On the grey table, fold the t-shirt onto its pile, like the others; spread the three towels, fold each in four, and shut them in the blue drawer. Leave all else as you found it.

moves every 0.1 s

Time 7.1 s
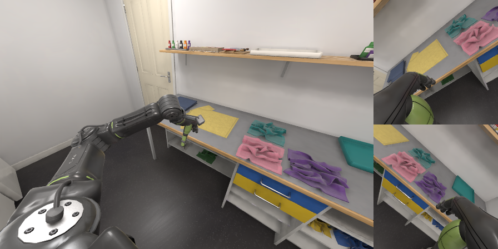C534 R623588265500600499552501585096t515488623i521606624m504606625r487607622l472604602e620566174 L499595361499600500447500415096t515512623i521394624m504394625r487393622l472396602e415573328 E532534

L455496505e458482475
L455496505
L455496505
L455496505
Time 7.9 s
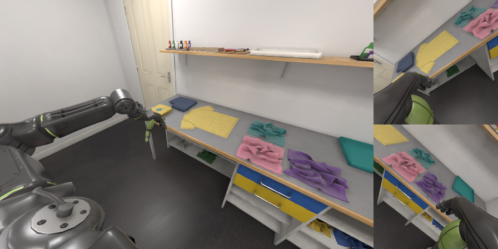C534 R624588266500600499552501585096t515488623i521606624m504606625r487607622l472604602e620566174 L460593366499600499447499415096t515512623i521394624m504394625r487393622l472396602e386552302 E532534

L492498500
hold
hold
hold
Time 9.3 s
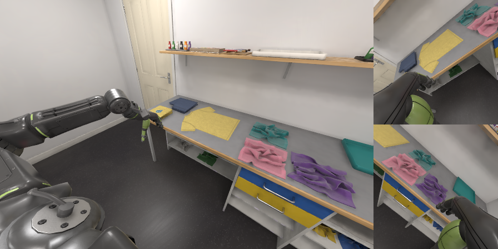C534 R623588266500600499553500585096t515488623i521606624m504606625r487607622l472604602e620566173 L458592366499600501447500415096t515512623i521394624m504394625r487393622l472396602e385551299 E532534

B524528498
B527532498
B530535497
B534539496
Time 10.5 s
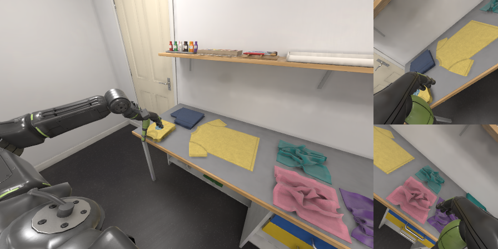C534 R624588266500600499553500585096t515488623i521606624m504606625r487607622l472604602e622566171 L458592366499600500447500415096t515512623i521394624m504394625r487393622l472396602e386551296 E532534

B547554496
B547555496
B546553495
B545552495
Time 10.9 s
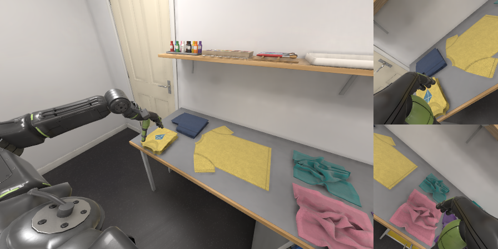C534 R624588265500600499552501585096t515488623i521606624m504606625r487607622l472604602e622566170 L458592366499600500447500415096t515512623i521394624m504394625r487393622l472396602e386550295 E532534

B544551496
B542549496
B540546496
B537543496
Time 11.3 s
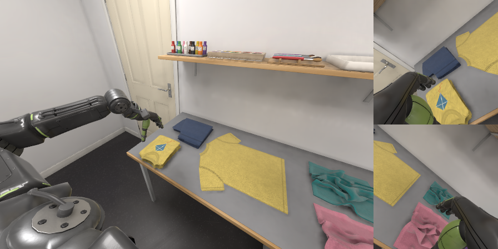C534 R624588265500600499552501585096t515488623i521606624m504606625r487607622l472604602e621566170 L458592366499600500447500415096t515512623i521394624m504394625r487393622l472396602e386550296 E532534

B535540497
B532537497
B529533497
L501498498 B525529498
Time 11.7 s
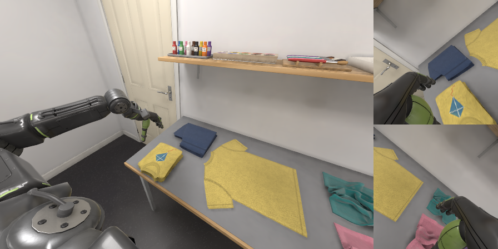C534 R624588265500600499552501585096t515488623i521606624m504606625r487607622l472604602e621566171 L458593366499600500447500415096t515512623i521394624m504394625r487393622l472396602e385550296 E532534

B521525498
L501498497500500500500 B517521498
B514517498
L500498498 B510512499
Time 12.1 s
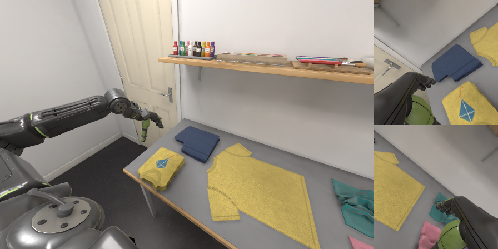C534 R624588265500600499552501585096t515488623i521606624m504606625r487607622l472604602e621566172 L458592366499600500447499415096t515512623i521394624m504394625r487393622l472396602e385550298 E532534

B506506500
hold
hold
hold
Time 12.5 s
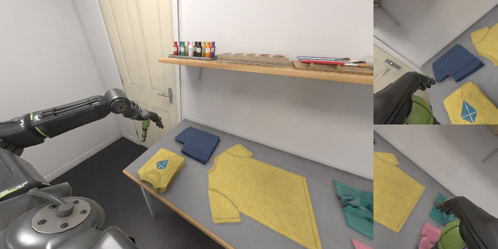C534 R624588265500600499553501585096t515488623i521606624m504606625r487607622l472604602e620566173 L458592366499600500447500415096t515512623i521394624m504394625r487393622l472396602e384550299 E532534

hold
hold
hold
hold
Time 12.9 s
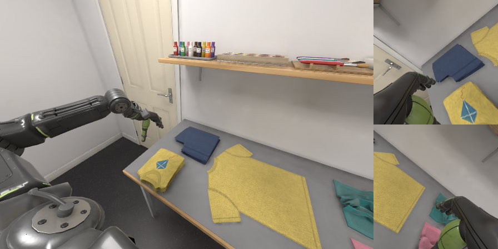C534 R624588266500600499553501585096t515488623i521606624m504606625r487607622l472604602e620566174 L458592366499600500447499415096t515512623i521394624m504394625r487393622l472396602e385551299 E532534

hold
hold
E496503
E477515
E448532
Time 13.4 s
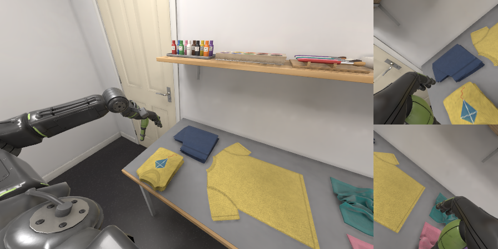C535 R622588269500600499550501586096t515488623i521606624m504606625r487607622l472604602e622566177 L455592365499600500449499414096t515512623i521394624m504394625r487393622l472396602e383550297 E530535

E424547
E418551
E436540
hold
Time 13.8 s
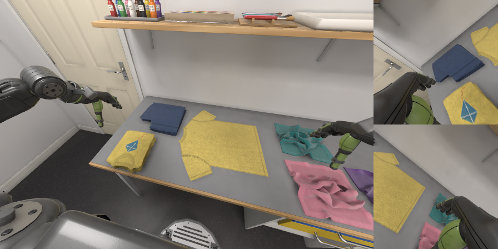C546 R603583308500600499521501598096t515488623i521606624m504606625r487607622l472604602e631562221 L414588347499600500479499402096t515512623i521394624m504394625r487393622l472396602e367546259 E512547

hold
hold
hold
hold
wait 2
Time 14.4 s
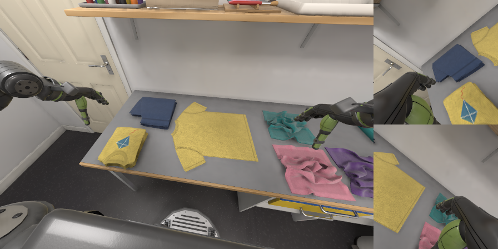C548 R599583314501600499515501599096t515488623i521606624m504606625r487607622l472604602e632561229 L407587342499600500484499401096t515512623i521394624m504394625r487393622l472396602e366545252 E509549

R500501499 L500501499
R500507499e500508500 L500507499e500508500
R500515499e500517501 L500515499e500517500
R500521499e500522500 L500521499e500522500
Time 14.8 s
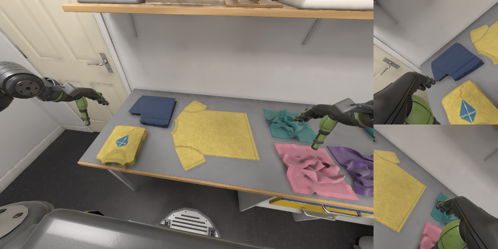C548 R599583314501600499515501599096t515488623i521606624m504606625r487607622l472604602e632560228 L407588342499600499484499401096t515512623i521394624m504394625r487393622l472396602e366544252 E509549

R500524499e500520497 L500524499e500521499
R500522499e500518497 L500522499e500519500
R500517499e500516499 L500517499e500516500
R500514499e500515500 L501513499e500515500
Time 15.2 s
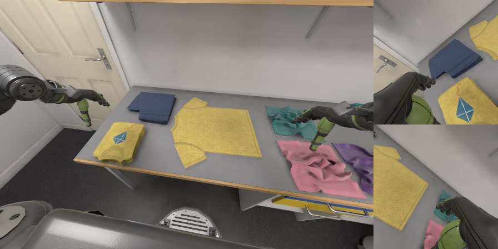C548 R599585314500600499515501599096t515488623i521606624m504606625r487607622l472604602e632560228 L407589342499600500484500401096t515512623i521394624m504394625r487393622l472396602e366545252 E509549

R501515499e500516500 L500515499e500516500
R501516499e500518500 L500516500e500517500
R500516500e500519501 L500516500e500518500
R500512500e500519503 L500512499e500519501
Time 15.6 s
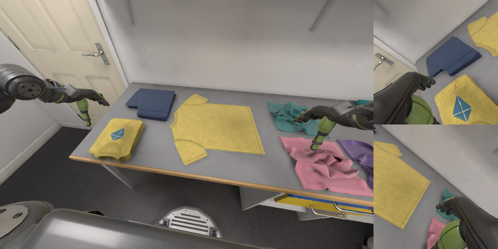C548 R599584314501600499515500599096t515488623i521606624m504606625r487607622l472604602e632560228 L407589342499600500484499401096t515512623i521394624m504394625r487393622l472396602e366544252 E509549

R500505500e500513503 L500505499e500513501
hold
hold
hold
hold
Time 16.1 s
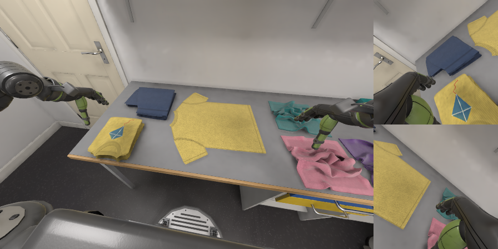C548 R599583314501600499515500599096t515488623i521606624m504606625r487607622l472604602e632561229 L407587342499600500484500401096t515512623i521394624m504394625r487393622l472396602e366546252 E509549

R499502500t500505501i500495501m500494500r500494500l500496502 L511501496t500495501i500505501m500506500r500506500l500504502
R498504502t500512501i500488501m500488500r500488500l500491505 L522502493t500489501i500512501m500512500r500512500l500509505
R498506503i500486501m500488500r500488500l500492504 L528503491t500489501i500514501m500512500r500512500l500508504
R498507503t500513500i500488500m500488500r500488500l501494503 L530504491t500487500i500512500m500512500r500512500l500506503
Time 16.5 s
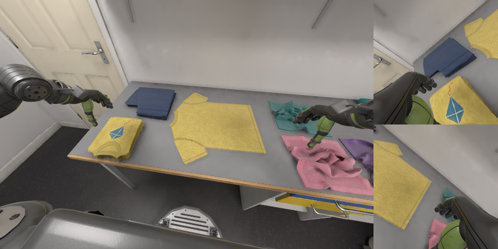C548 R598585315501600499515500599082t515498624i521594626m504596625r488596622l472597606e631563230 L415588340499600500484500401083t515502624i521406626m504404625r488404622l472403606e366547255 E509549

R497508503t500512500i500489500m500488500r500488500l501492503 L532505490t500488500i500511500m500512500r500512500l501508503
R496509504t500513500i500489500m500488500r500488500l501492502 L533506489t500488500i500511500m500512500r500512500l501508502
R496510505t500513500i500489500m500488500r500488500l500490502 L535508489t500487500i500511500m500512500r500512500l501510502
R496511505t500511500i500488500m500488500r500488500l500487500 L537509489t500489500i500512500m500512500r500512500l500513500
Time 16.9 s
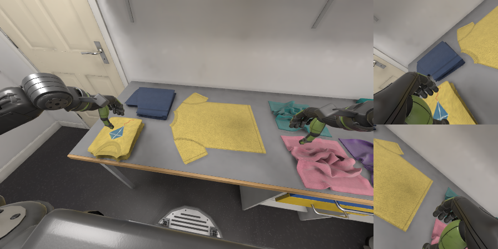C548 R596589317500600499515501599053t515513624i521580626m504581625r488581622l473587609e631565232 L430591335499600500484500401054t515488624i521420626m504419625r488418622l473413609e367553263 E509549

R496513505t500510500i500495500m500490500r500493500l500488500 L538511489t500490500i500505500m500510500r500510500l500512500
R496514505t500502500i500494500m500495500r500495500l500491500 L539513489t500498500i500506500m500505500r500505500l500509500
R496515505t500502500m500497500r500497500 L539514488t500498500m500503500r500503500
R495517506t500501500 L539515488t500501500i500502500m500501500
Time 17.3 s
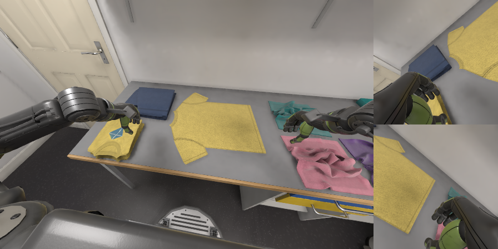C548 R595595319500600499515501599037t515520624i521572626m504572625r488573622l473574609e630569233 L447597330499600500484500401038t515481624i521428626m504428625r488428622l473426609e373564277 E509549

R495518506t501513498i500493499m500496499 L539516489t500491498i500504499m500503499
R495518505t500504499i500497499m500498499 L540517489t500497500i500501500m500501500
R494518505t500499500i500501500m500501500 L538517489500499499500t500492499i500504499m500502500
R494519506m500502501 L537517489t500502501i500499501m500499501
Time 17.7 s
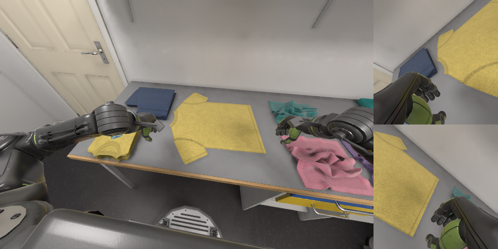C548 R592604322500600499515501599028t515526623i521568625m504570625r488572622l473574609e628573235 L464604325500600500485500401030t515475624i521431625m504430625r488429622l473426609e386577292 E509549

R495519506 L536518489i500498500m500499500
R495519505 L535518490
R495519505 L533518491i500499500
R494519505 L531519492
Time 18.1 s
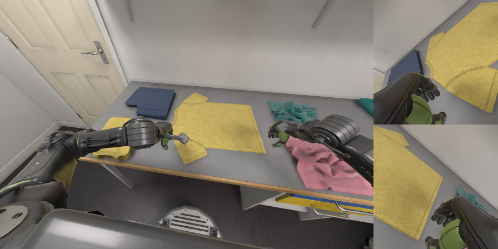C548 R590613325500600499515501599033t515523624i521571625m504571626r488572622l473574609e627578237 L480612321500600500485500401033t515477625i521429625m504429625r488429622l473426609e403587301 E509549

R494520505 L528520492
R495520505 L526521492
R495519504 L524520493e524513505
R495519504 L522519495500500500500
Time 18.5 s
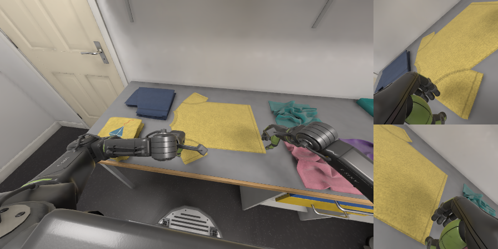C548 R588622327500600499515501599033t515523624i521571625m504571626r488572622l473574609e624583239 L492621318500600500485500401034t515477625i521429626m504429625r488429622l473426609e415595304 E509549

R495518504 L519518496
R496514504 L516516496
R497508501 L509510496
hold
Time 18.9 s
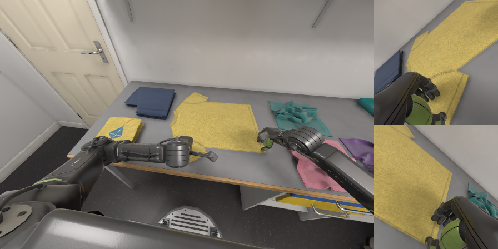C548 R587628329500600499515501599033t515523624i521571625m504571626r488572622l473574609e622587240 L499628316500600500485500401034t515477625i521429626m504429625r488429622l473426609e421599304 E509549

hold
hold
hold
L499499500
L498499500
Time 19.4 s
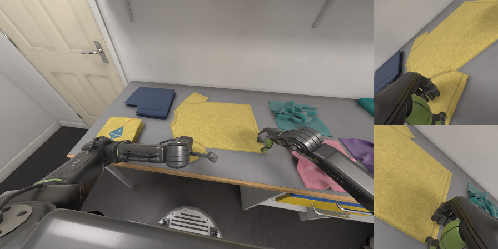C548 R587628329500600500515500599033t515523624i521571625m504571626r488572622l473574609e623587240 L499628317500600500485500401034t515477625i521429626m504429625r488429622l473426609e421599304 E509549

R499497499 L498499501
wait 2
L499499499
hold
R499500500 L499500499
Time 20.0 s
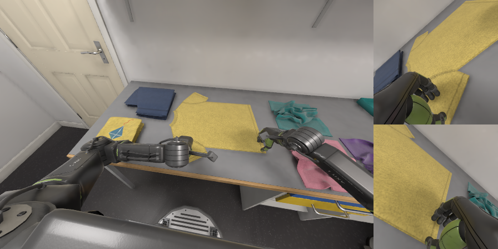C548 R587628329500600500515500599033t515523624i521571625m504571626r488572622l473574609e623586240 L499628317500600500485500401034t515477625i521429626m504429625r488429622l473426609e421599304 E509549

R499502500 L499503499
R500504500 L498505499
R501506500 L498506499
R501506501 L499506498
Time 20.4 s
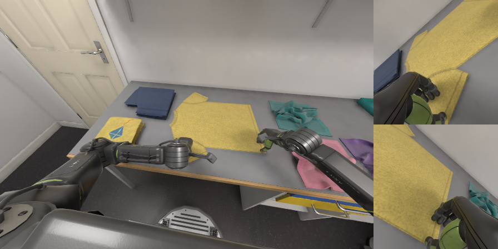C548 R587630329500600499515501599033t515523624i521571625m504571626r488572622l473574609e622587239 L498631317500600500485500401034t515477625i521429626m504429625r488429622l473426609e420599303 E509549

R500506501 L499506499
R500505501 L499506499
R500505501 L498505499
R500503500 L498503499
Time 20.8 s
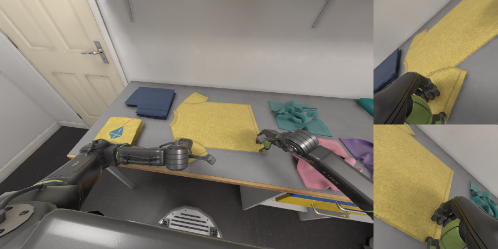C548 R588633330500600500515500599032t515522624i521570625m504570625r488572622l473574609e622588240 L499633317501600501485501401034t515477624i521429626m504429625r488429622l473426609e420600302 E509549

Rm500501500
hold
Ri500502500
hold
R500502500t500505500i500496500m500496500r500495500l500496500 Lt500495500i500506500m500505500r500505500l500504500
R500501501 L499503500
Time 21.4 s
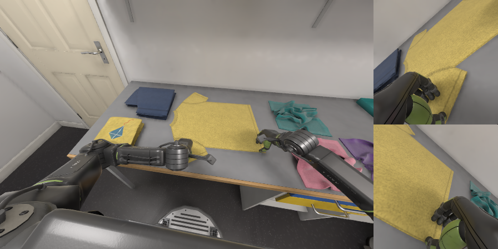C548 R588633331500600500515500599030t515524624i521568625m504569625r488569622l473572609e622588240 L499633317501600501485501401031t515477625i521431626m504431625r488431622l473428609e420600302 E509549

R500501501r500495500l500496500 L499503502t500495500i500506500m500505500r500505500l500504500
R500502502t500504500i500495500m500496500r500495500l500495500 L499503502t500494500i500507500m500505500r500505500l500505500
R500501502t500504500m500496500r500495500l500495500 L499503502t500494499i500507499m500505500r500505500l500505500
R500501501i500496500m500496501r500495500l500495500 L499503502t500493499i500508499m500505500r500505500l500505500
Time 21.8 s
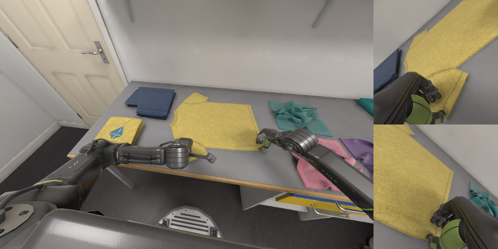C548 R588633332500600500515500599020t515528624i521564625m504564625r488563622l472566609e622589241 L499633318501600501485501401021t515473625i521437626m504437625r488437622l473434610e420600302 E509549

R500501501t500504500i500495500m500496500r500495500l500494500 L499503502t500493499i500508499m500505500r500505500l500506500
R500501501t500504500i500495500m500496500r500495500l500494500 L499503502m500505500r500505500l500506500
R500501501t500504500i500495500m500495500r500494500l500494500 L499502501i500506500m500505500r500505500l500506500
R499501501t499505500i500494500r500494500l500494500 L499502501t500496500i500506500m500505500r500505500l500506500
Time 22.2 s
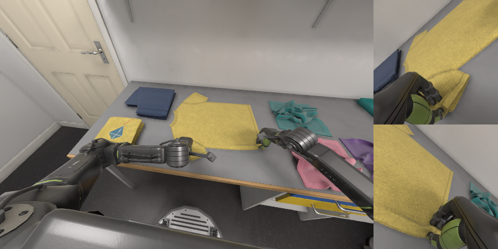C548 R588633333500600500515500599011t516532624i521559626m504559625r488557622l472559610e621589241 L499633319500600501485501401011t515468624i521443626m504443625r488443622l472441610e420600302 E509549

R499501501t499505500i500494500m500495500r500494500l500494500 Lt500496500i500507499m500505500r500505500l500506500
Rt500505500i500494500m500495500r500494500l500494500 Lt500496500i500507499m500505500r500505500l500506500
Rt500506500i500493499m500495500r500494500l500494500 Lt500495500i500507499m500505500r500506500l500506500
Rt500507500i500493499m500495500r500495500l501495500 Lt500495500i500506499m500505500r500506500l500505500
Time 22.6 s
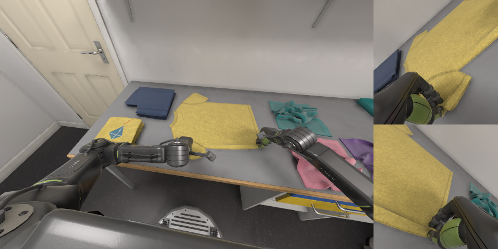C548 R588632333500600500515500599002t515536625i521553626m504554626r487549622l472551610e621589242 L499633319500600501485501401002t515465625i521449626m504448626r487450622l472449610e420600302 E509549

Rt500507499i500493498m500495499 Lt500494500m500505500
Rt500508499m500494499 Lt500493500m500505500
Rt500504499i499497499 Lt501489496i499507497m500503498
Rt500505498m500497499 Lt503471487i497517492m501508495
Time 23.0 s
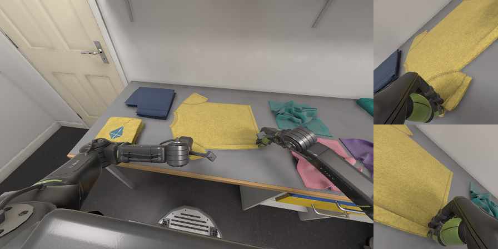C548 R588632333500600500515500599000t514537626i522552626m504551626r487547622l473549610e621589242 L499632319500600501485501401000t514464625i522450625m504451625r488453622l472451610e420600303 E509549

Rt502523492i498489496m500495497 Lt506456475i496525487m501513493
Rt505539482i498480491m501491495 Lt507453471i496526485m501513493
Rt508549471i497473486m501488493 Lt507454472i495526486
hold
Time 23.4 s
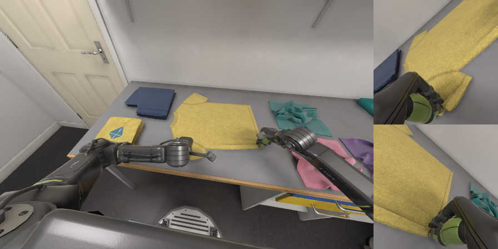C548 R588632333500600500515500599000t514538626i521552626m505551626r487547622l473549610e621589242 L499633319500600501485501401000t514461625i522450626m504452625r488453622l472451610e420600303 E509549

Rt508548470m500487492 L498502500i496527485
hold
R500500499 L498499500
R500498499t508546471 L499493501
R500496499 L499487502e502492507
